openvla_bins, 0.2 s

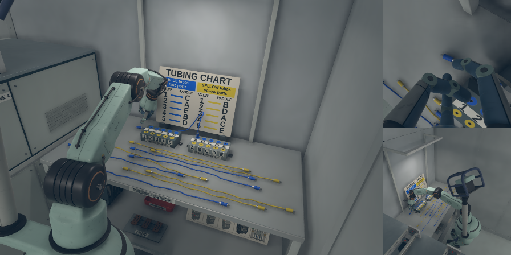R -270 -49 1376, -43 70 57, 83 56 -6, 28, tips 0 28 103, 17 9 147, -16 9 147. Base. Camera 712, 4 -87 -49

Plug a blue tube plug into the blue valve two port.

128 128 128 128 128 128 51 128 128 128 128 128 128 128 128 128 128 128 128
